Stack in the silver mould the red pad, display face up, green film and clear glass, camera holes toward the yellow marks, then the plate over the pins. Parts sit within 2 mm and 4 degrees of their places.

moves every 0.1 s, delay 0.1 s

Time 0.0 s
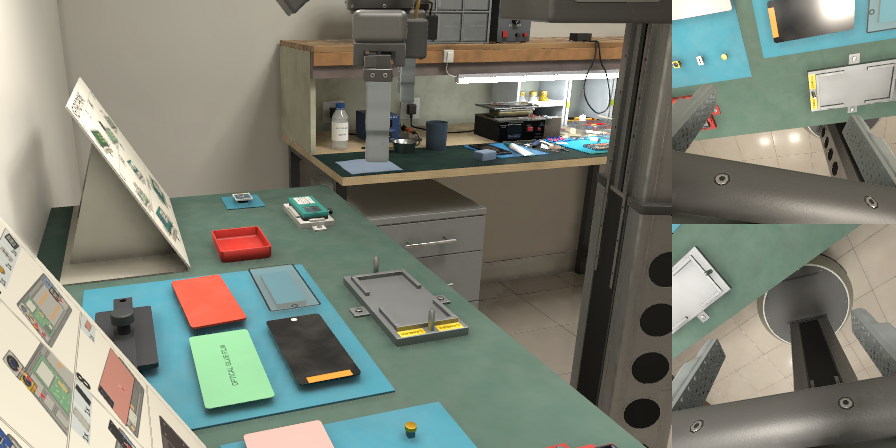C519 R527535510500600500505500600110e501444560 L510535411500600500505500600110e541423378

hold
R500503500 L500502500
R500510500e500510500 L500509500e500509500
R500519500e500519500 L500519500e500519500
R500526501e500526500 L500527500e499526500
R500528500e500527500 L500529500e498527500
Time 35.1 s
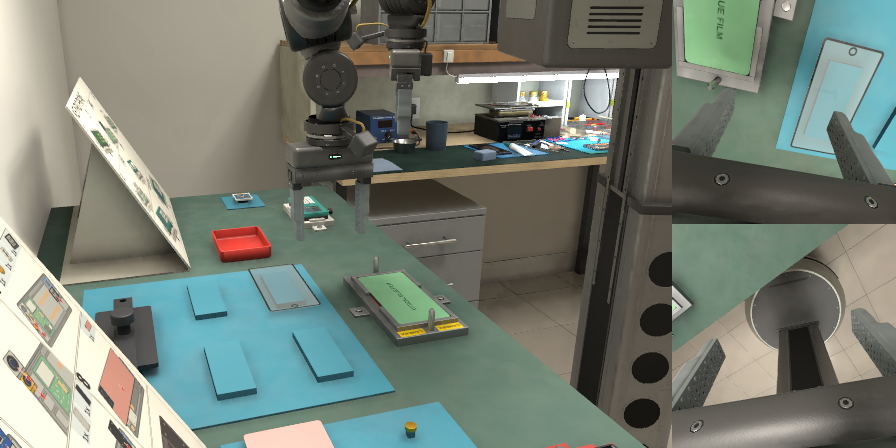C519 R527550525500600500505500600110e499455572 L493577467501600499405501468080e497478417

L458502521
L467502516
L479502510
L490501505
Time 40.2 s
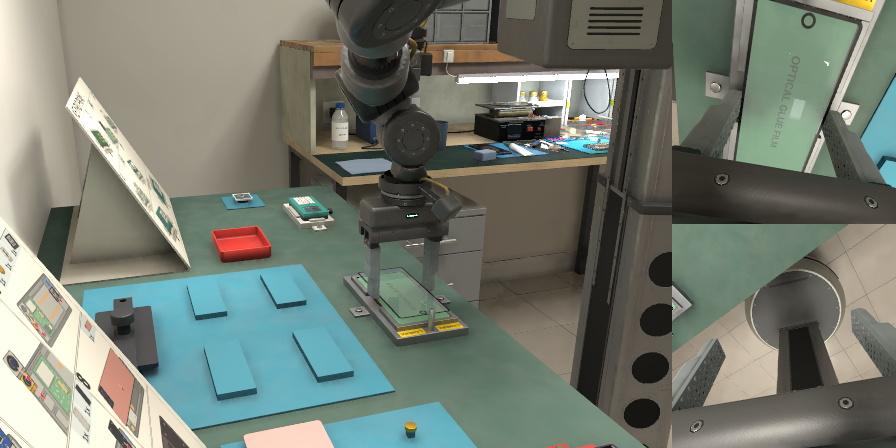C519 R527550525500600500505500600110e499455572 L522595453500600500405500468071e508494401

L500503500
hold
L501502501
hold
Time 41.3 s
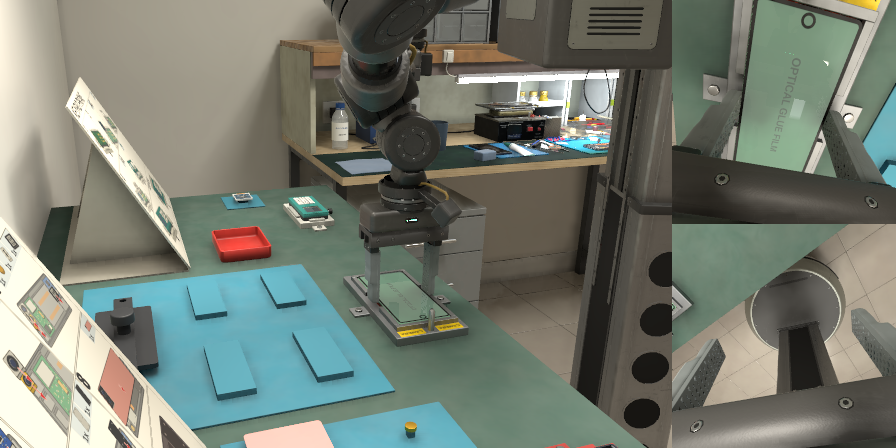C519 R527550525500600500505500600110e499455572 L522596453500600500405500468072e508495401

hold
L499495500
L498486500
L490474498
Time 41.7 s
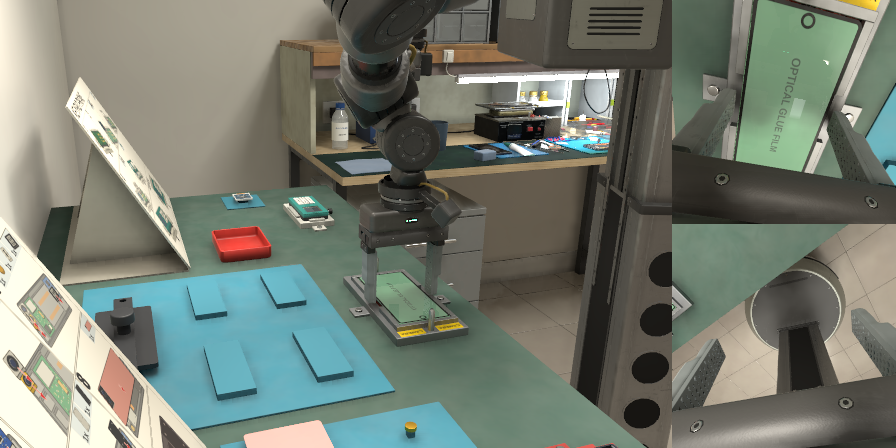C519 R527550525500600500505500600110e499455572 L522595453500600500405500468080e508494401

L479466496
L465465493
L453471491500499499500e502466491
L446480488500498499500e502472494
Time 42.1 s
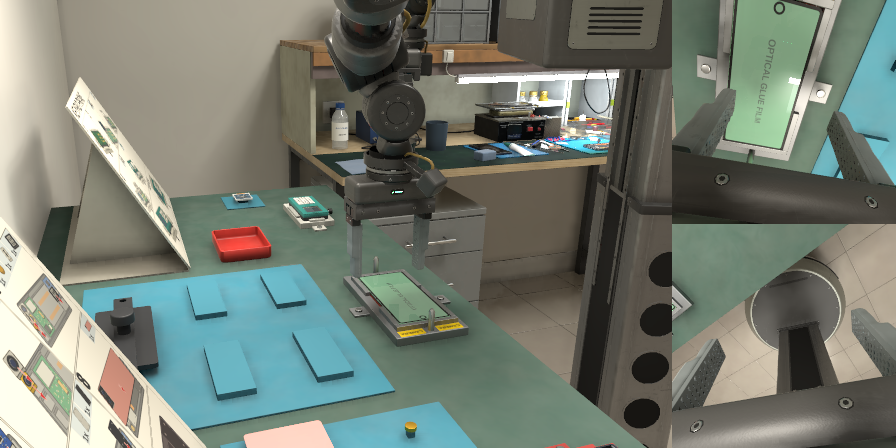C519 R527550525500600500505500600110e499455572 L513583451500600500405500468080e508482398

L442486488500498500500
L441491488500498501500
L442493488500497501500
L442495488500497500500
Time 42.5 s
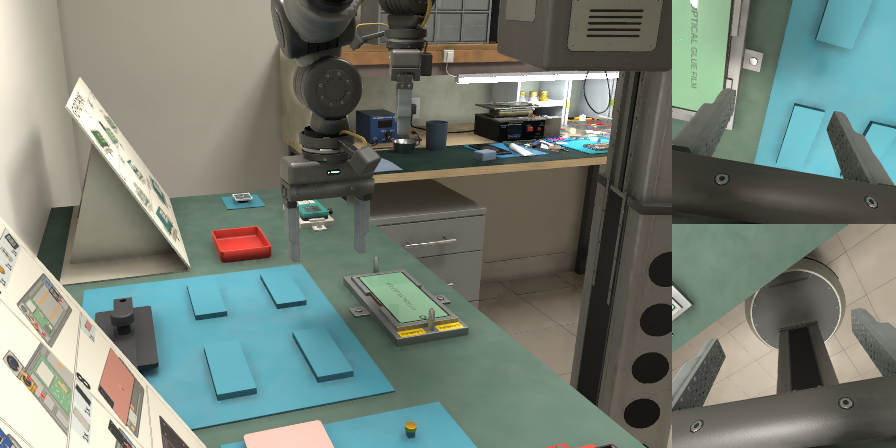C519 R527550525500600500505500600110e499455572 L491578446500600500406501465080e508476398

L441496488500497500500
L440498488500497501500
L441499487499497501500
L442500488499497501500e482501529
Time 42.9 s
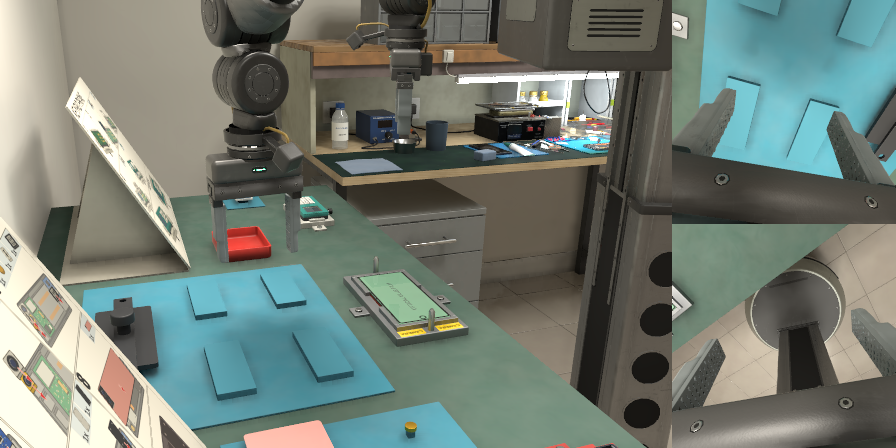C519 R527550525500600500505500600110e499455572 L469577441501600501408501461080e504476404

L441500488500497501500e481501535
L442501488500497501500e481506540
L444502487
L451503490499498501500
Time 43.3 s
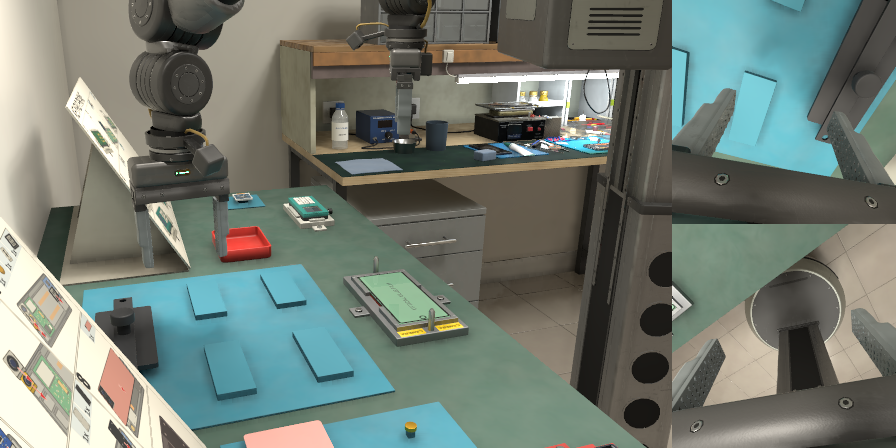C519 R527550525500600500505500600110e499455572 L447577437501600501409501458080e496478419

L461503492
L475502495
hold
L497500499
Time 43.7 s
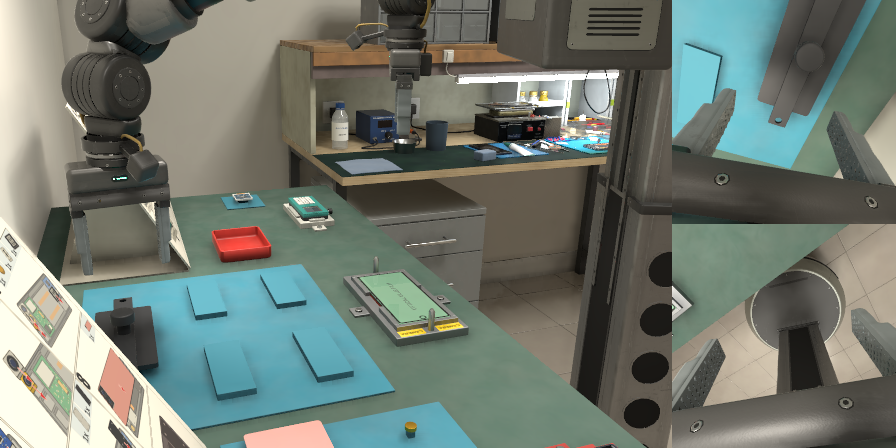C519 R527550525500600500505500600110e499455572 L434577434500600500410500457080e492484433

hold
hold
L502505492500501500460
L503511484500503500460
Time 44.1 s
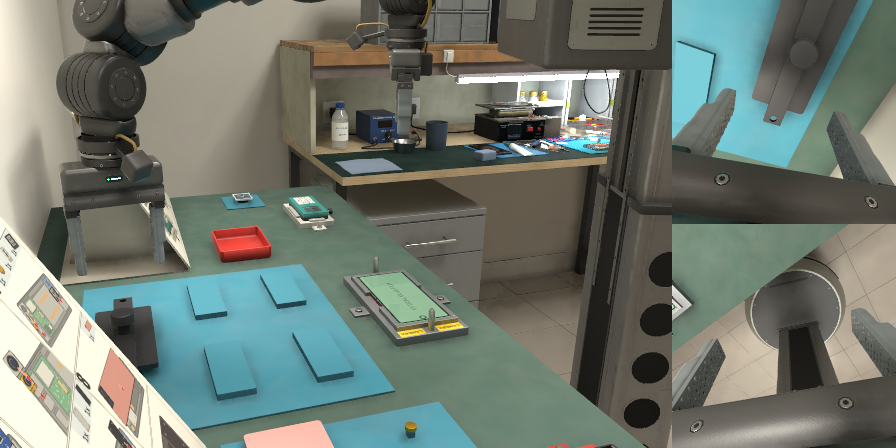C519 R527550525500600500505500600110e499455572 L433577434500600500410500457080e492484433

L505520477500506500461
L505526477500507500500
L505529481500507500500
L503527489500506500500
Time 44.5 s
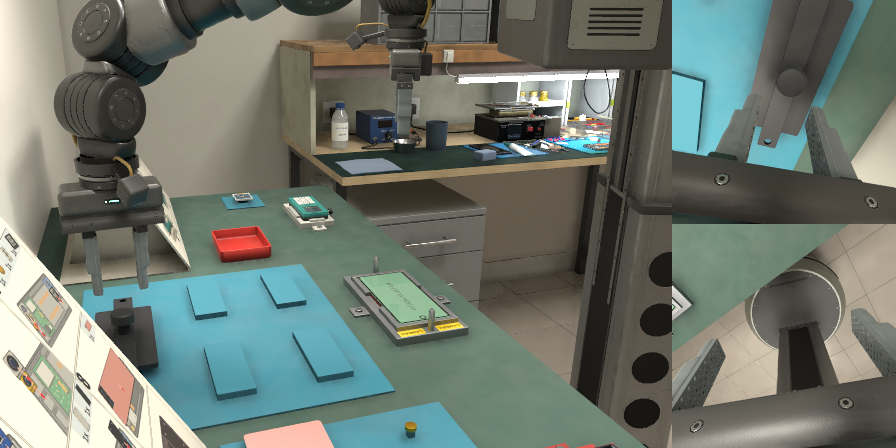C519 R527550525500600500505500600110e499455572 L435585426500600500407500463038e494491431

L501520496500504500500
L500514499
L500507500
hold
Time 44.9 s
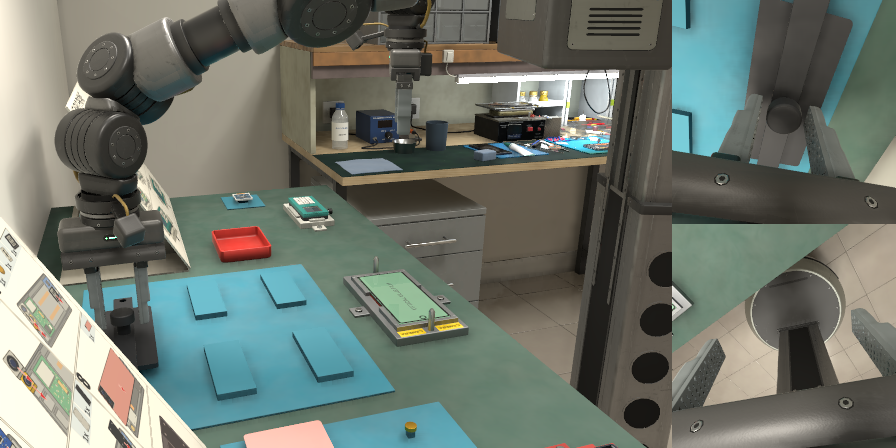C519 R527550525500600500505500600110e499455572 L435592424500600500405500468038e494497434

hold
L500500500
hold
hold
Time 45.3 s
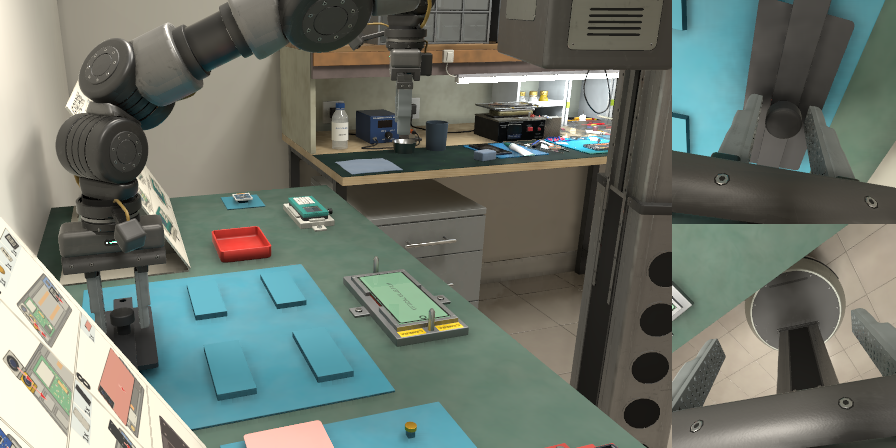C519 R527550525500600500505500600110e499455572 L436593424500600500405500468038e494497434

L500500500500501500462
hold
hold
hold
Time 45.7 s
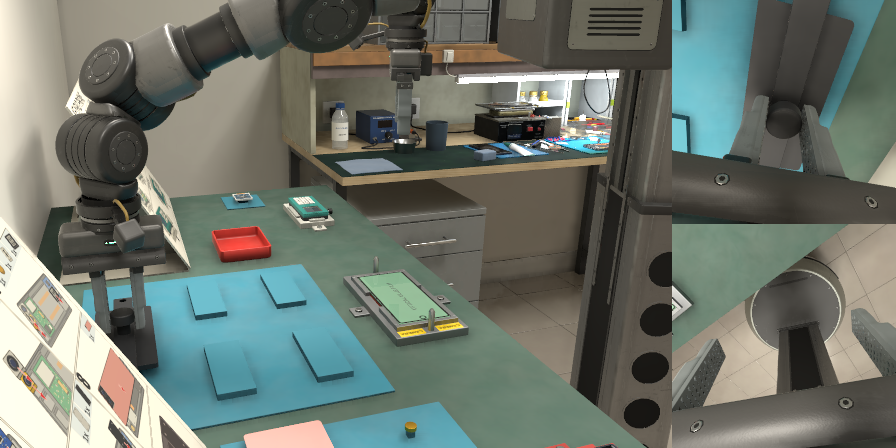C519 R527550525500600500505500600110e499455572 L436593424500600500405500468027e494497434

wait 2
L501494500
L503485501
L512476503500499500500e502472468
L525471508e510467450
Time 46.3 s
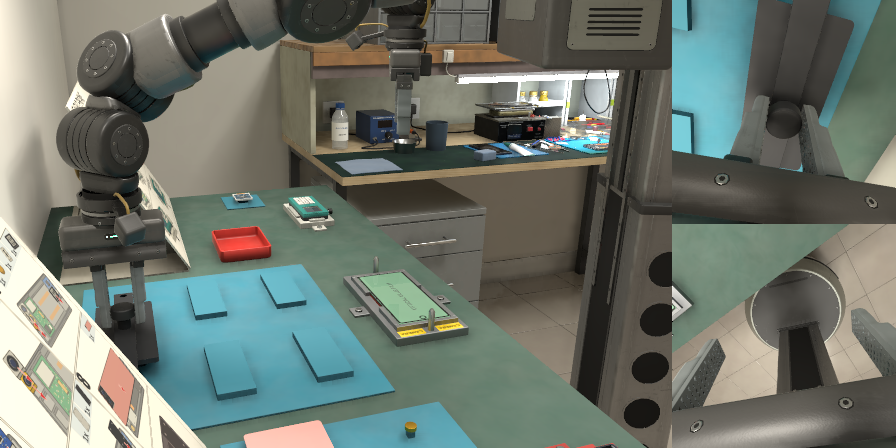C519 R527550525500600500505500600110e499455572 L437589424500600500405500468027e494491429

L538471513500500500500e518470439
L549478517e523476441
L556488519e524486450
L560496520e523492459
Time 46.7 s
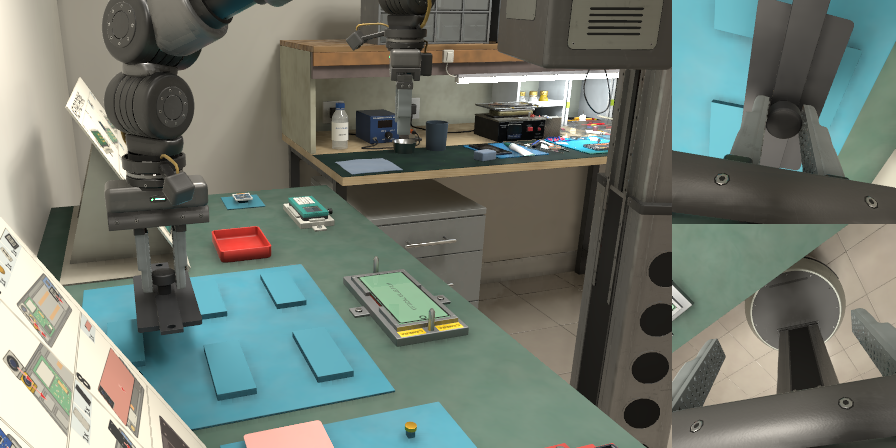C519 R527550525500600500505500600110e499455572 L453581430499600500405499468027e502482407

L561499520
L562500521
L561500521
L562501520
